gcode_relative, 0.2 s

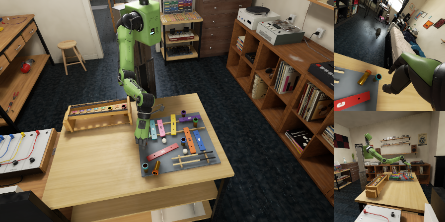R 600 -524 179, -3 -5 -100, 57 -82 3, 22, tips 15 21 124, 15 73 126, 7 44 74, -10 40 66. Base. Camera 1143 -880 981, -54 51 -68, 71 70 -3

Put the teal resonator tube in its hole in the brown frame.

G91 G1 X-0.6 Y-0.4 Z-0.1 A0.0 B0.0 C0.0 S22.5
M100 (base) 0.0 0.0 1.2
